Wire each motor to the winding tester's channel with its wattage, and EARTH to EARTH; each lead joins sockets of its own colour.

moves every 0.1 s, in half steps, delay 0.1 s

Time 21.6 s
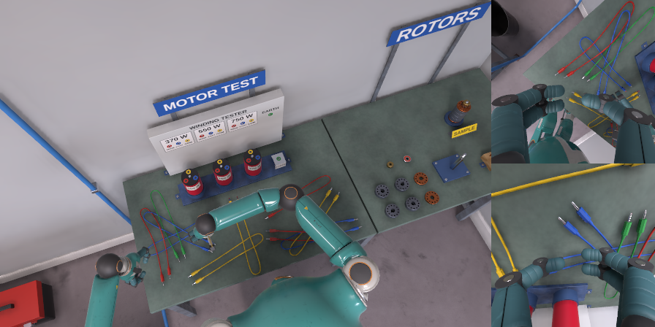C564 R441873355484598515409491459022t500480629i512519630m488519630e521812364 L395840316514598517538479590022t500520630i512481630m488481630e389788228

B528468485
B526470487
B523473488
B519477489
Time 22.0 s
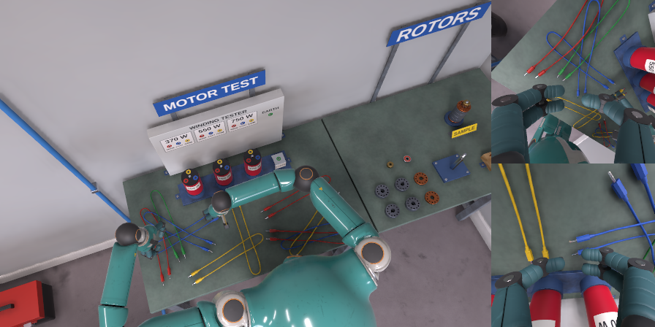C564 R454873375485598516407491463022t500480629i512519630m488519630e534812381 L406840338514598516542479588022t500520630i512481630m488481630e396788251

B516481491
B513485493
B510489495
B507493497
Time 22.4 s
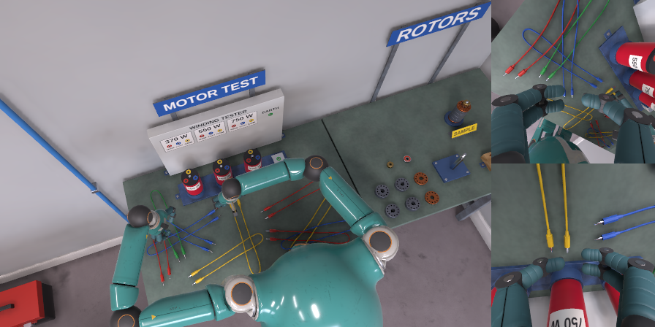C564 R462873385485598516406491466022t500480629i512519630m488519630e543812390 L413840350515598516545479587022t500520630i512481630m488481630e401788265

hold
hold
hold
R500508496500502500500
